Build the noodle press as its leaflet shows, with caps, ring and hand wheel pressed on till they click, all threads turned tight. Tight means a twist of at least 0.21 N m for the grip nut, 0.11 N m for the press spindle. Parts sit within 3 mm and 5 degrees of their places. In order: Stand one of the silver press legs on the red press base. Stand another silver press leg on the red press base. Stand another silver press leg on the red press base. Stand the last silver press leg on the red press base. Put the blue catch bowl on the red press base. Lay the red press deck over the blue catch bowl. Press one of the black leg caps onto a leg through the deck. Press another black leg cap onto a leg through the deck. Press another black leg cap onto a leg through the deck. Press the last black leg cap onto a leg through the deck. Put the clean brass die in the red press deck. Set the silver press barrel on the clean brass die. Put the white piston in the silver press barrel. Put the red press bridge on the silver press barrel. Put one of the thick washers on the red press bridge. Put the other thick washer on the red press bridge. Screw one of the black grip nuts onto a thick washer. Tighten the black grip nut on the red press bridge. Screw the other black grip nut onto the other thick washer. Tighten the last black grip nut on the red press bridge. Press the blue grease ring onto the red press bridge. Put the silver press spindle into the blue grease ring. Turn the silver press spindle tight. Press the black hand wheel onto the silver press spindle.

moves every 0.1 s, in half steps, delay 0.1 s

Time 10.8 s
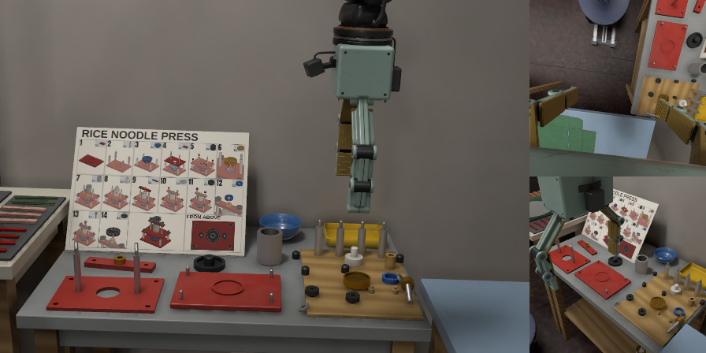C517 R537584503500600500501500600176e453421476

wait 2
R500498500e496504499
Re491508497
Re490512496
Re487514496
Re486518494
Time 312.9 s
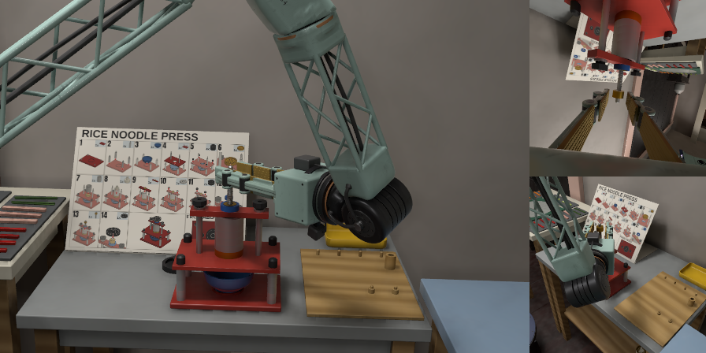C517 R488593557430510571429498430044e486484482

R497500503469488480500
R494498503464488476500
R494496503460488475500
R497498503459490474500
R497498503462492471500
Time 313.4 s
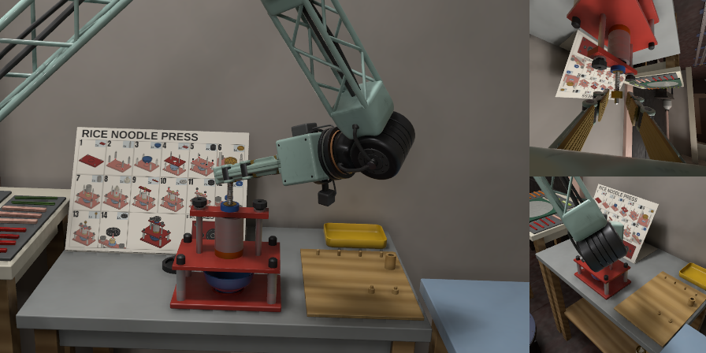C517 R487593558428542555435488425044e470469487

R497496503464494471500
R497496503464496471500
R497498503463498469500
R497496503464500468500
R497496503467500465500
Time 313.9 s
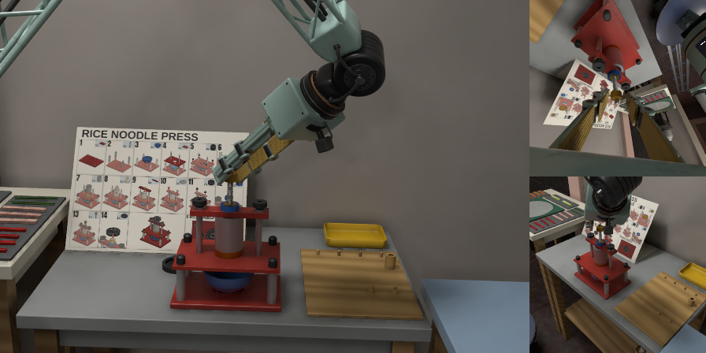C517 R487592558442575532434479428044e450455492

R497496503469500464500
R496496504470502462500
R496496504473504459500
R496494501477504458500
R496494501480504458500
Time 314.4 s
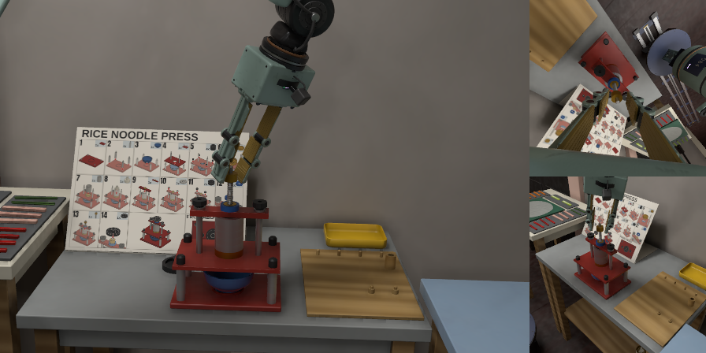C517 R486591559471595510426484435044e427444496

R496494504485504458500
R497494506490500462500
R496496501496484476500
R497502500499464493500
R500504500500446500500
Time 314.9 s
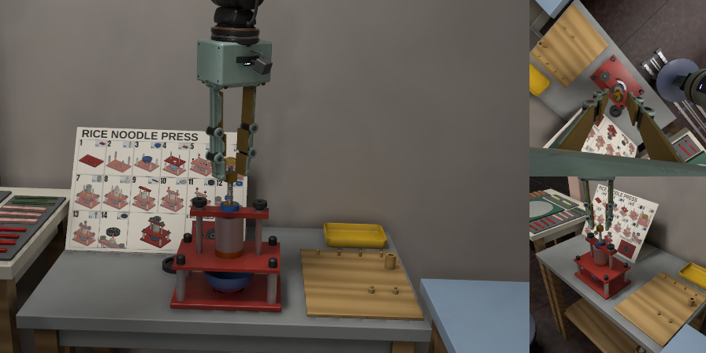C517 R485590560500600500428500431044e413438495

R500504500500436500500
R499502499500432500500
R500502500500432500500
R500504500500432500500
R500504500500432500500
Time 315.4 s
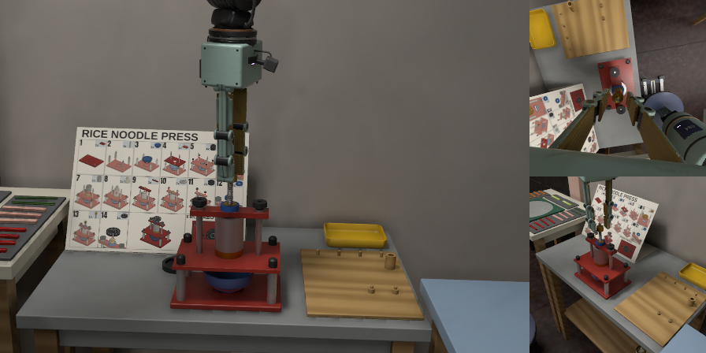C517 R485591560500600500482500402044e413438495

R500502500500438500500
R500502500500446500500
R500502500500456500500
R500502500500468500472
R500500500500484500500
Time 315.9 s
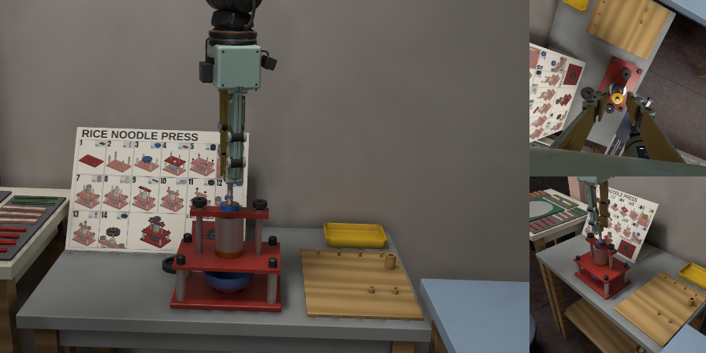C517 R485591560500600500533500406044e413438495

hold
hold
hold
hold
hold
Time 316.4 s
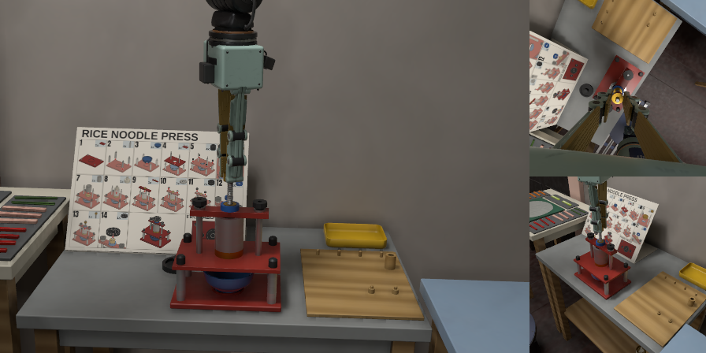C517 R485591560500600500537500407026e413438495

hold
R500502500499518501500
R500502500499540501500
R500502500500558500500
R500502500500572500500
R501502499500578500500
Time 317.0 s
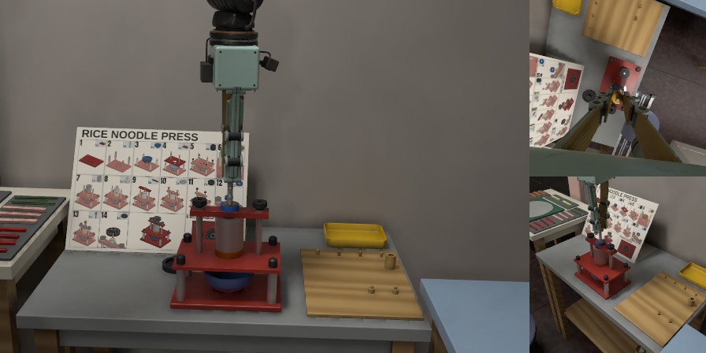C517 R485591560500600500504500400026e414438496

R501502499500580500500
R500502500500578500500
R500502500500578500500
R500502500500578500500
R501502499500578500500
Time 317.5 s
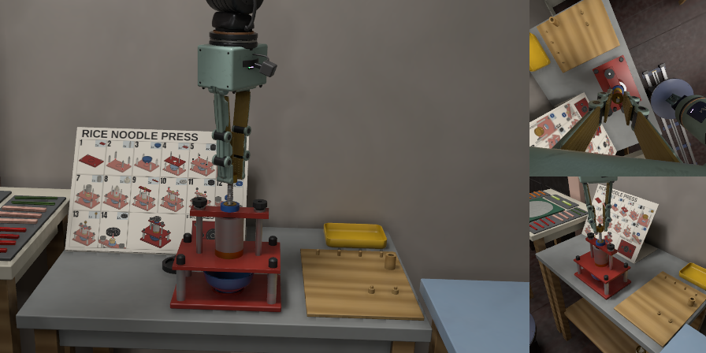C517 R485592560500600500434500425026e414438496

R501502499500578500500
R501502499500580500500
R500504500500578500500
R500504500500578500500
R501502499500578500500
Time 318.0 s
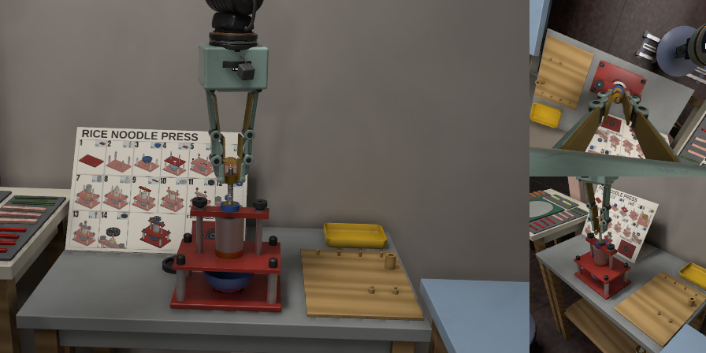C517 R485592560500600500400500491026e414439496

R501502499500578500500
R501502499500580500500
R501504501500578500500
R501504501500578500500
R501504499500578500500
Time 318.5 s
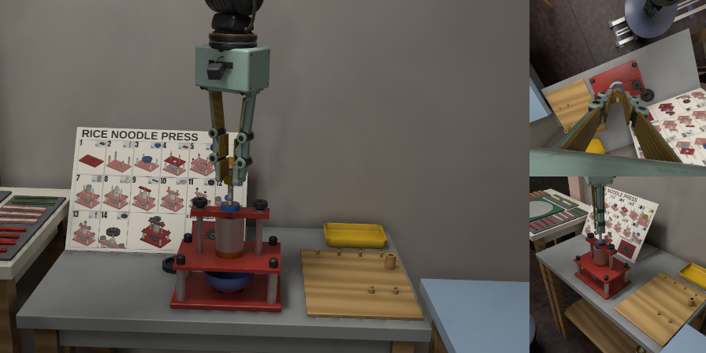C517 R485593560500600500422500562026e414439496

R501504499500580500500
R501504499500580500500
R503504500500578500500
R503504500500578500500
R503504500500578500500
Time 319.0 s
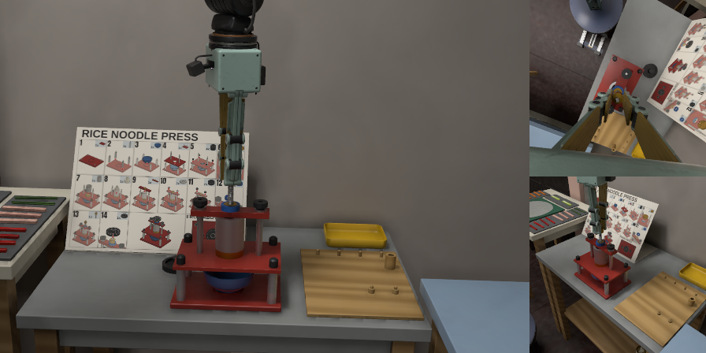C517 R485593560500600500486500599026e414439496

R501504499500578500500
R501504499500578500500
R501504499500578500500
R501504499500578500500
R501504499500578500500
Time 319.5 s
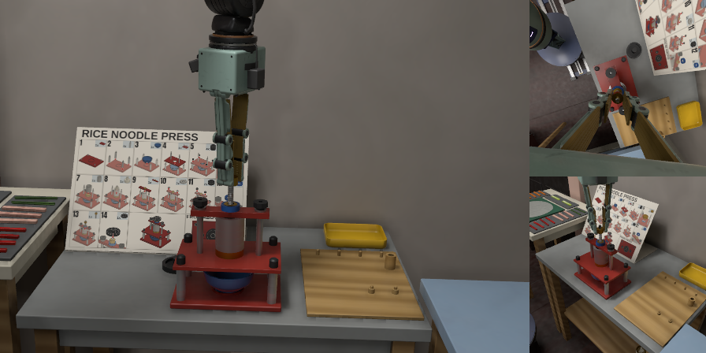C517 R485593560500600500558500581026e414439496

R501504499500580500500
R501504499500580500500
R501504499500578500500
R501504499500576500500
R501504499500578500500
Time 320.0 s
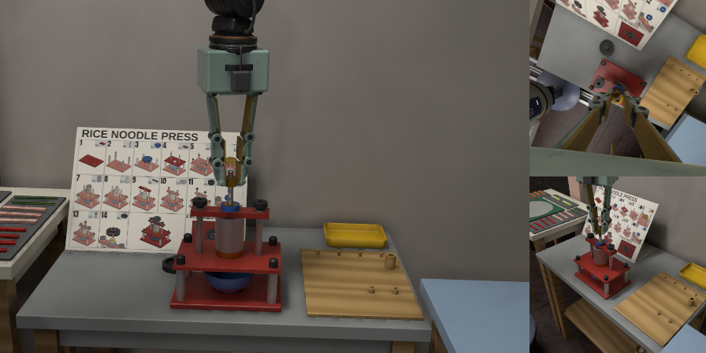C517 R485594560500600500598500519026e415439496

R501504499500580500500
R501504499500578500500
R501502499500572500500
R501502499500544500500
R500502497500516500500
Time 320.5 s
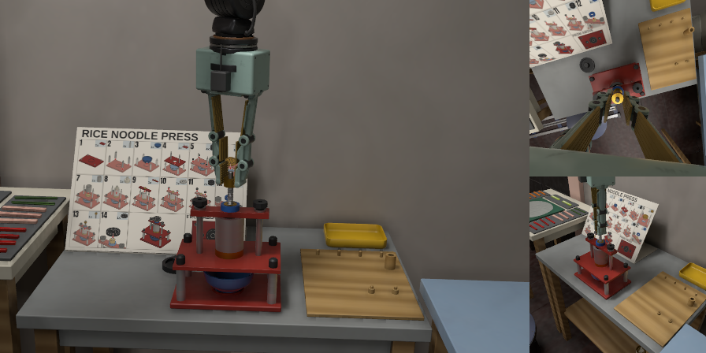C517 R486594560500600500587500451026e415439497

hold
hold
R501502499500498500511
hold
R501500499
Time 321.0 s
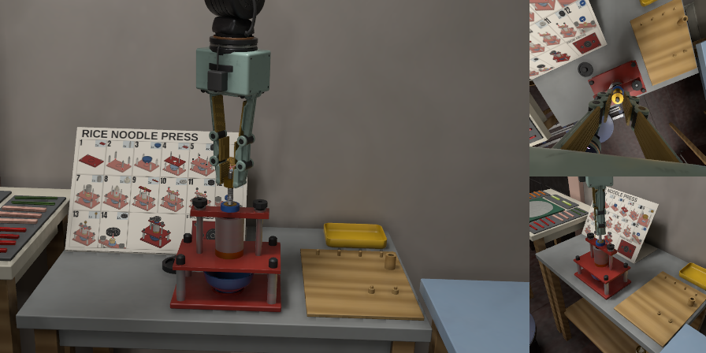C517 R486594560500600500585500448034e415439496

hold
R500498500500496500500
R500500500500482500500
R499500499500462500500
R499500499500442500500
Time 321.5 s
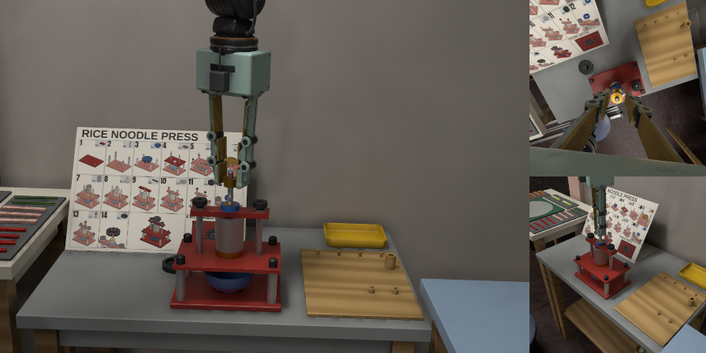C517 R486594560500600500592500461038e415439496

R500500500500428500500
R500500500500422500500
R500500500500422500500
R500500500500422500500
R500500500500422500500
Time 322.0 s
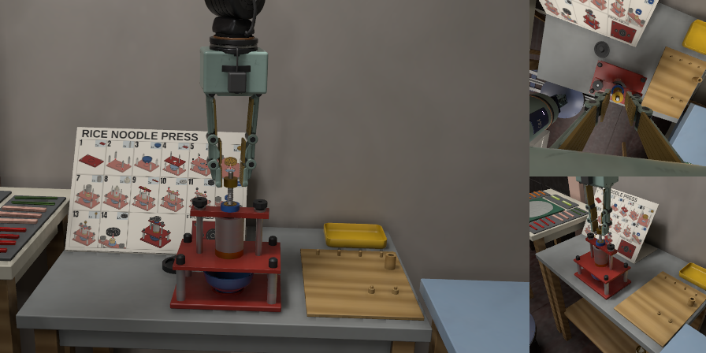C517 R485594560500600500594500533038e415439496

R500500500500422500500
R500500500500422500500
R500500500500420500500
R500500500500422500500
R500500500500422500500
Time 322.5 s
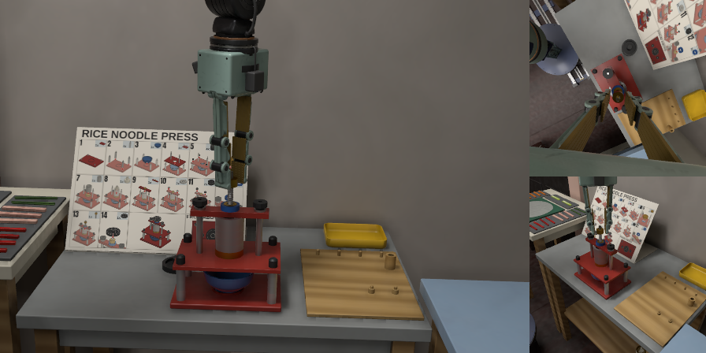C517 R485594560500600500545500589038e415439496

R500500500500422500500
R500500500500422500500
R500500500500420500500
R500500500500420500500
R500500500500424500500
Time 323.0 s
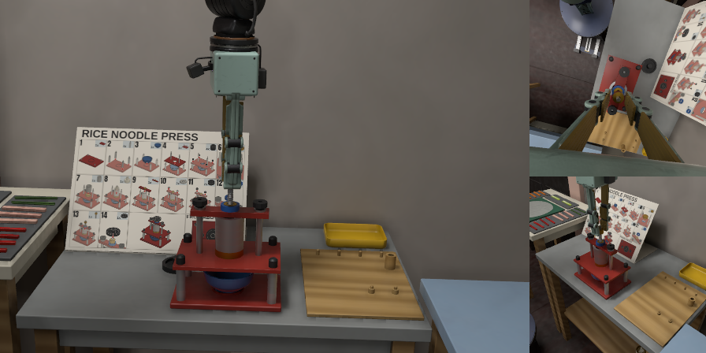C517 R486594560500600500471500596038e415439496

R500500500500424500500
R500500500500422500500
R500500500500420500500
R500500500500420500500
R500500500500422500500
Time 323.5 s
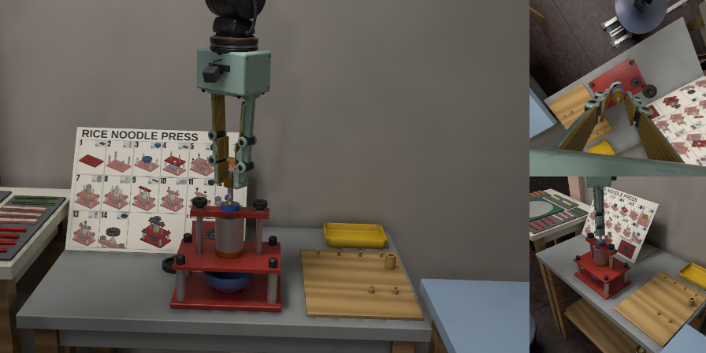C517 R486594560500600500413500549038e415439497

R500500500500424500500
R500500500500422500500
R500500500500420500500
R500500500500422500500
R500500500500422500500
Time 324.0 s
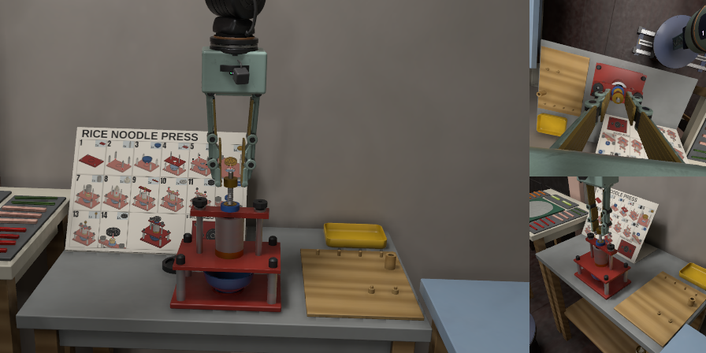C517 R486594560500600500403500476038e415439497

R500500500500422500500
R500500500500422500500
R500500500500422500500
R500500500500420500500
R500500500500422500500
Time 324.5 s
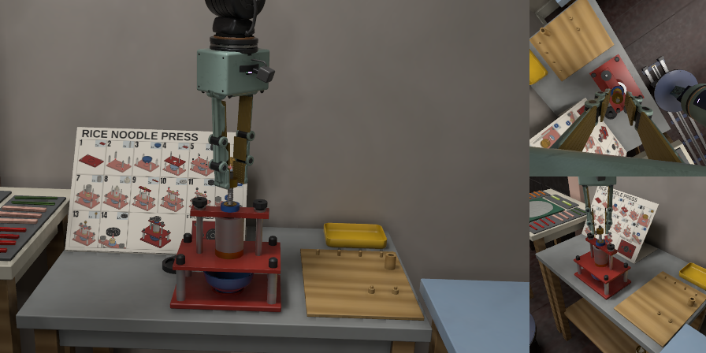C517 R486594560500600500447500415038e415439497

R500500500500422500500
R500500500500422500500
R500500500500422500500
R500500500500422500500
R500500500500426500478
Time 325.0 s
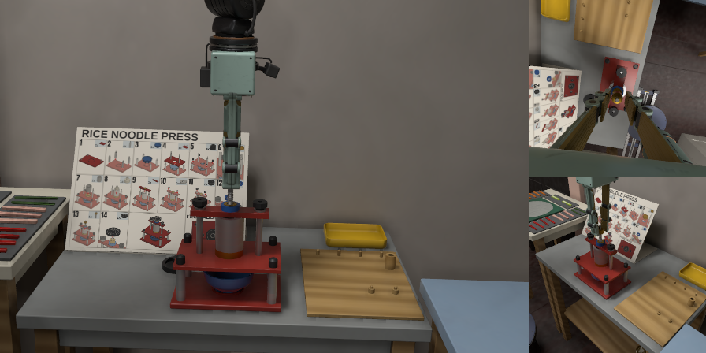C517 R486594560500600500519499402038e415439497

R500500500500454500500
hold
hold
hold
hold
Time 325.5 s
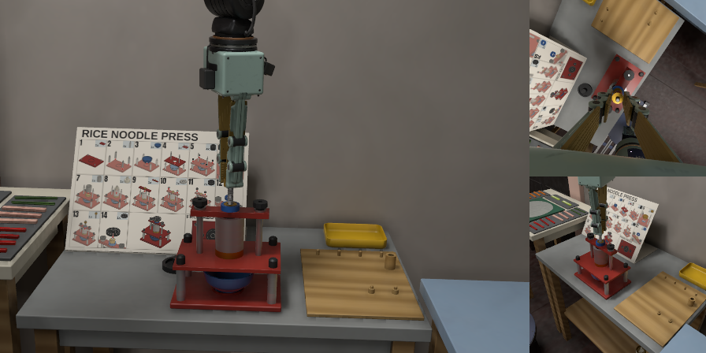C517 R485594560500600500539500408026e415439497

R500498500500500500500
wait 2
R501500499500518500500
R501500499500540500500
R500500500500558500500
R500502500500572500500
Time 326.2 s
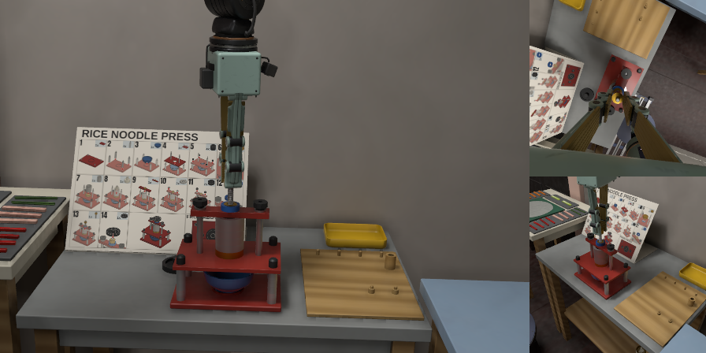C517 R485594560500600500513500401026e415439497

R500502500500580500500
R501502499500580500500
R500502500500578500500
R500502500500578500500
R500502500501578499500
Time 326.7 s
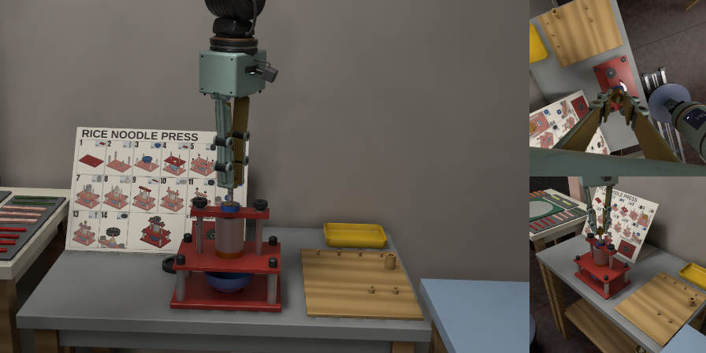C517 R485595560500600500441499420026e415439497

R501502499501580499500
R500502500500578500500
R500502500500578500500
R500500500500578500500
R501500499500578500500
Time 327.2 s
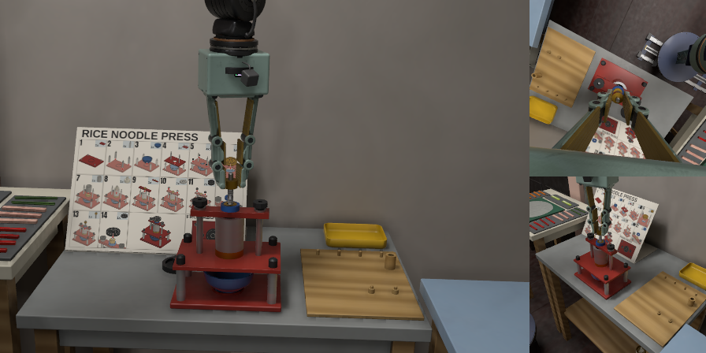C517 R485595560499600500401499483026e415439497

R500500500500580500500
R500500500500580500500
R500500500500578500500
R501500499500578500500
R501502499500578500500
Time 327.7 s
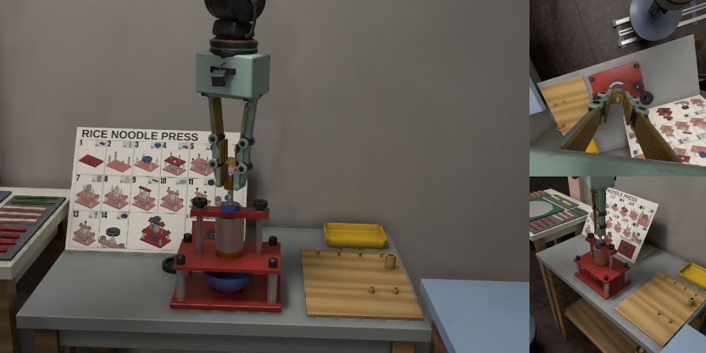C517 R485595560500600500417499556026e415439497

R501502501499578499500
R501502501499580499500
R501502499500578500500
R501502499500578500500
R500502500499578499500
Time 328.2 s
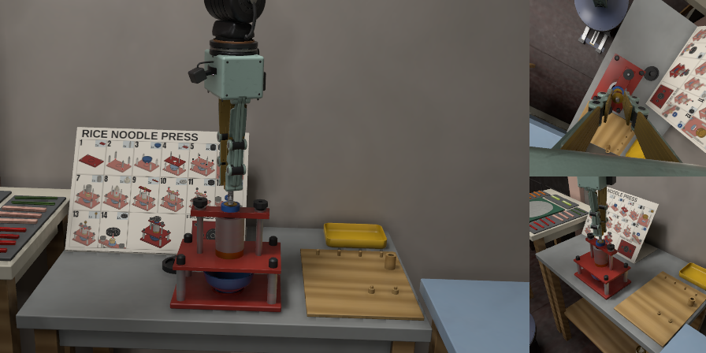C517 R485596560500600501478499598026e415439497

R500502500500578500500
R501500499500580500500
R501500499499578501500
R501502499500578500500
R501502499500578500500
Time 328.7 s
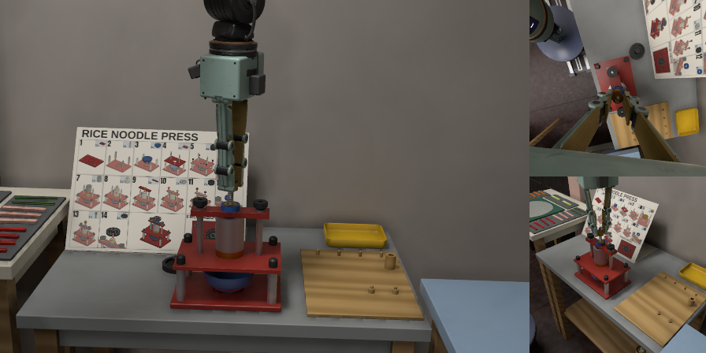C517 R485596560500600501552500586026e415439497

R500502500500578500500
R501502499500580500500
R501502499500580500500
R501502499500580500500
R500502500500578500500
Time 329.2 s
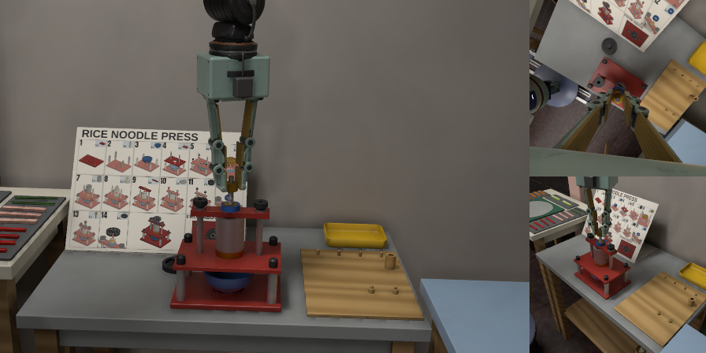C517 R485596560500600500597500526026e416440497

R501502499500578500500
R501502499500578500500
R501502499500578500500
R500502500500574500500
R499500499500546500500
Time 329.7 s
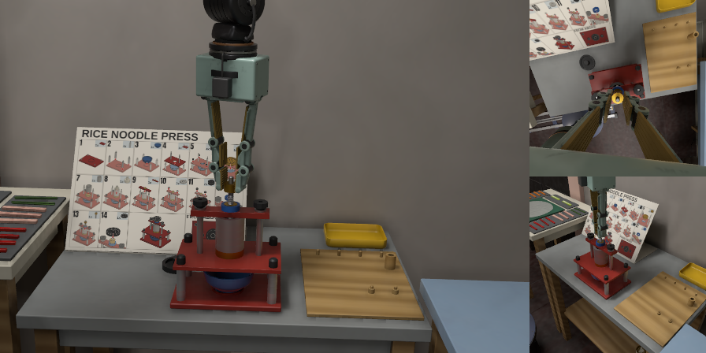C517 R486597560500600500589500454026e416440497

hold
hold
R501500499
R501500499500500500511
hold
hold
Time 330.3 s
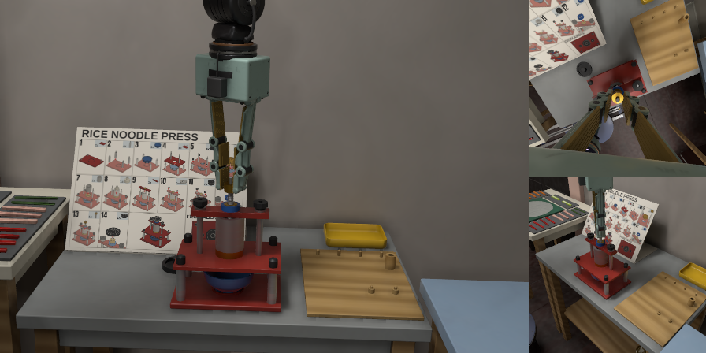C517 R486597560500600500585500448033e416440497

hold
R497500500500496500500
R499500501500480500500
R500498500500462500500
R500500500500442500500
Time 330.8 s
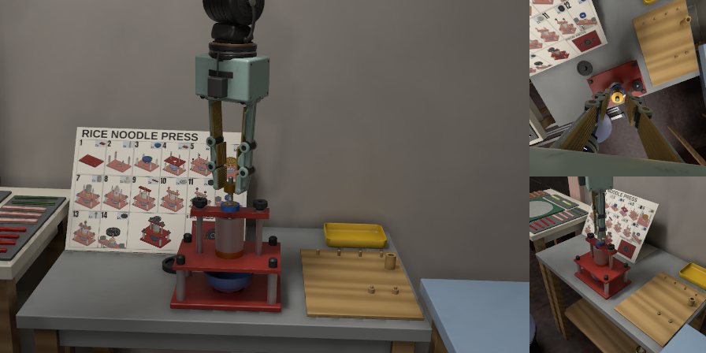C517 R486597560500600500590500457038e416440497

R500500500500428500500
R500500500500422500500
R500500500500420500500
R500500500500420500500
R500500500500422500500
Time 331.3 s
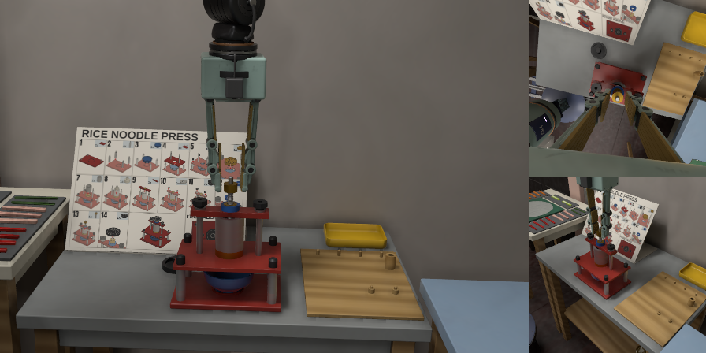C517 R485597560500600501597500526038e416440497

R500500500500422500500
R500500500500422500500
R500500500499420499500
R500500500499422499500
R500500500500422500500
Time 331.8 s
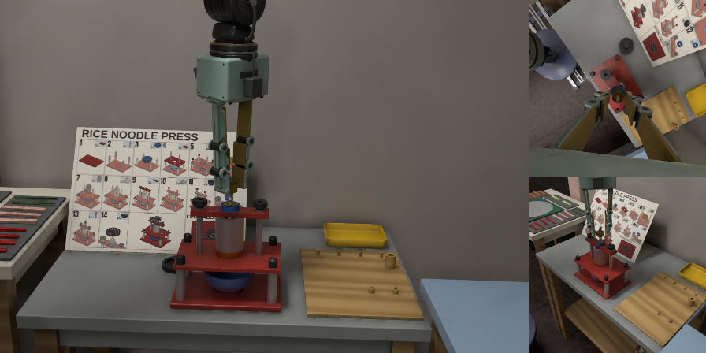C517 R485597560500600500552500586038e416440497

R501500499500422500500
R500500500500422500500
R499500501500420500500
R500500500500422500500
R500500500500424500500
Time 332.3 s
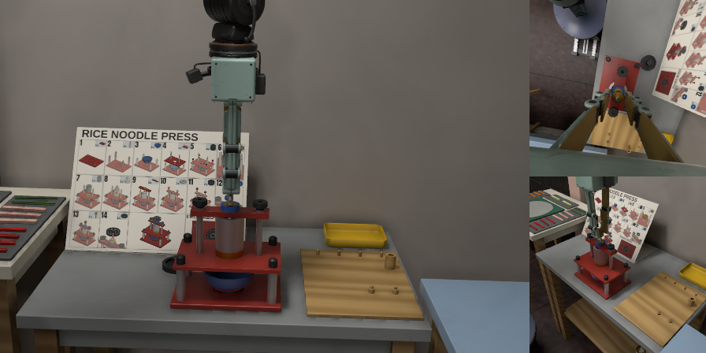C517 R485597560500600500478500598038e416440497

R500500500500422500500
R500500500500420500500
R500500500500420500500
R500500500499420499500
R500500500499422499500
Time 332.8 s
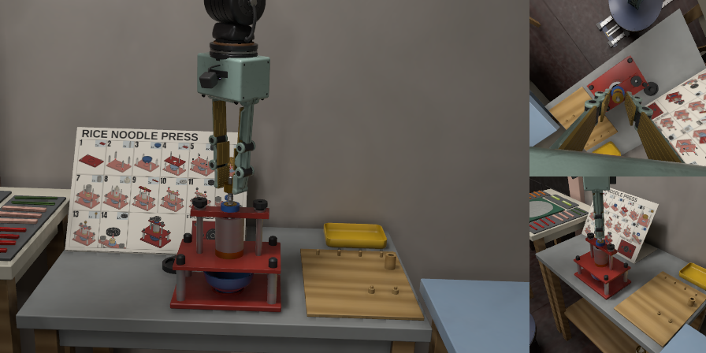C517 R486597560500600500417500556038e416440497

R500500500500424500500
R500500500500422500500
R500500500500420500500
R500500500500420500500
R501500499500422500500
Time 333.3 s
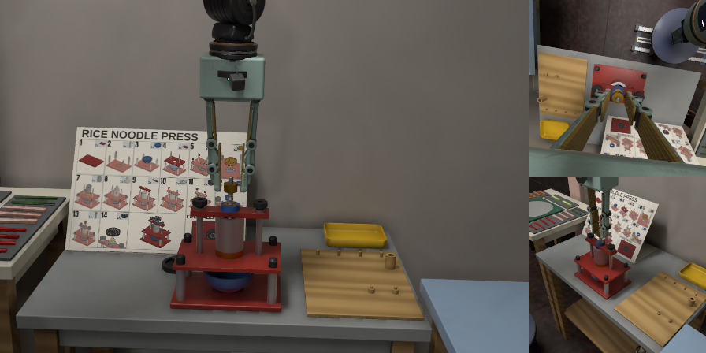C517 R485597560500600500401500483038e416440497

R500500500500422500500
R500500500500422500500
R500500500500422500500
R500500500500422500500
R500500500500422500500
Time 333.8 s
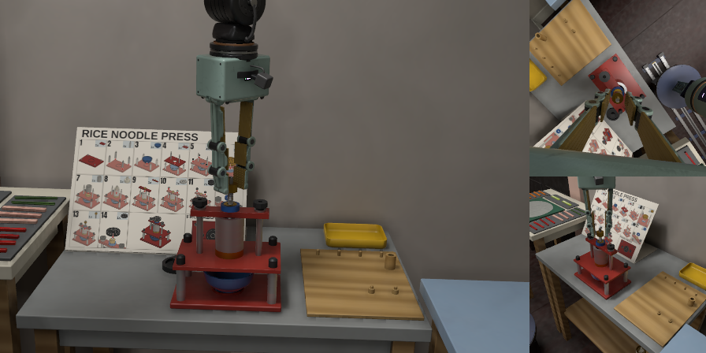C517 R486597560500600500440500420038e416440497

R500500500500422500500
R500500500500422500500
R500500500500422500500
R500500500500420500500
R500500500500426500478
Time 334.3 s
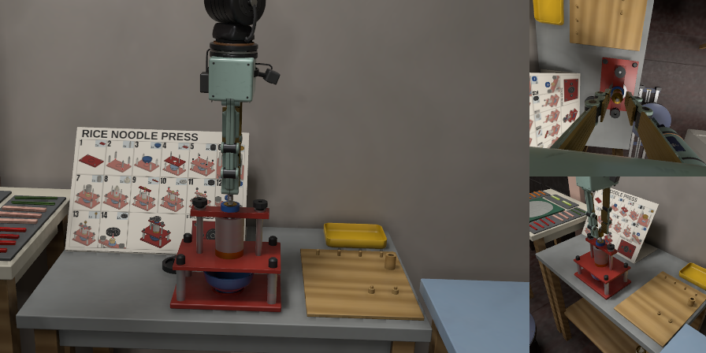C517 R486597560500600500512500401038e416440498

R500500500500456500500
R500500500500486500500
hold
hold
hold
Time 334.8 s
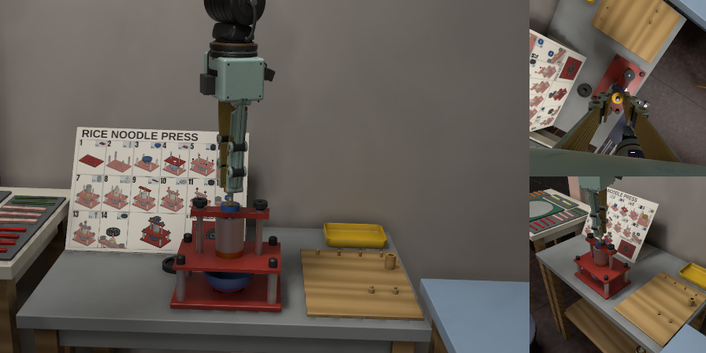C517 R485597560500600500539500408026e416440498

hold
hold
R500500500500518500500
R500500500500540500500
R500502500500558500500
R501502499500572500500
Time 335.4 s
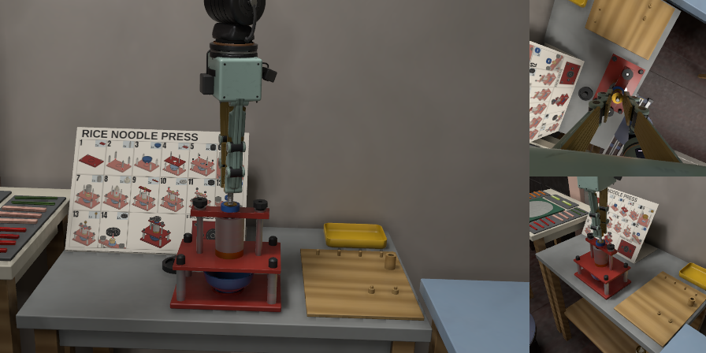C517 R485597560500600500519500402026e416440498

R501502499500578500500
R500502500500580500500
R500502500500578500500
R500502500500578500500
R500502500500578500500
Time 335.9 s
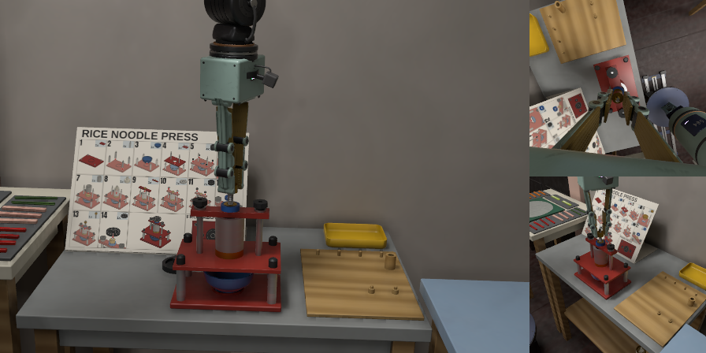C517 R485597560500600500447500415026e416440498

R500502500500578500500
R500502500500578500500
R500502500500580500500
R500502500500578500500
R500502500500578500500
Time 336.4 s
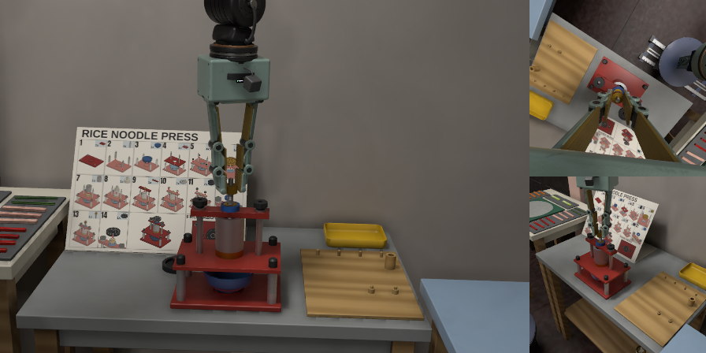C517 R485598560500600500403500476026e416440498

R500502500500580500500
R500502500500580500500
R500502500500578500500
R501502499500578500500
R501502499500578500500
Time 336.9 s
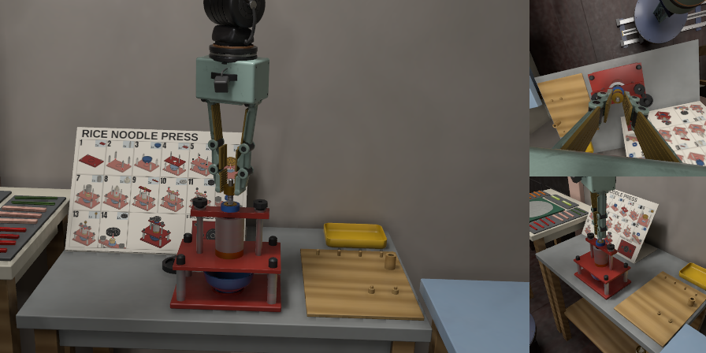C517 R485598560500600500413500549026e416440498

R500502500500578500500
R500502500500578500500
R501502499500580500500
R501502499500580500500
R500502500500578500500
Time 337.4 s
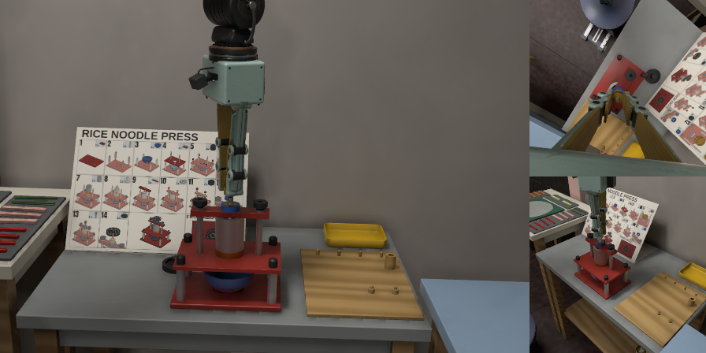C517 R485598560500600500471500596026e416440498

R500502500500578500500
R501502499500578500500
R501502499500578500500
R501502499500578500500
R500502500500578500500
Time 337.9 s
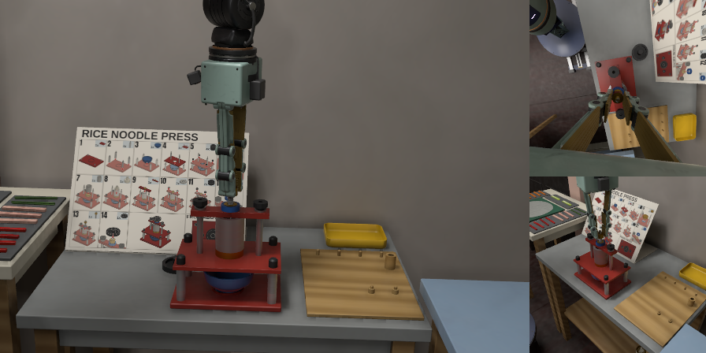C517 R485599560500600500545500589026e416440498

R501502499500580500500
R501502499500580500500
R501502499500578500500
R500502500500578500500
R500502500500578500500
